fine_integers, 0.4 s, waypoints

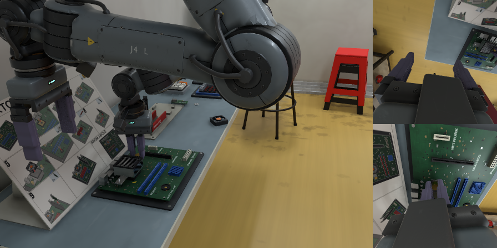R 210 -84 51, 0 0 -100, -97 -23 0, 14. L 212 242 265, 0 0 -100, 0 -100 0, 94. Base. Camera -187 721 550, 27 -86 -42, -96 -27 -5
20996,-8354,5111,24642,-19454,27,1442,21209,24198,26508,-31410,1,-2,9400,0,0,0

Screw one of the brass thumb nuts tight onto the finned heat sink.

20953,-8265,5111,21629,-22749,25,0,21196,24167,26490,-31416,2,0,9400,-4,3,0
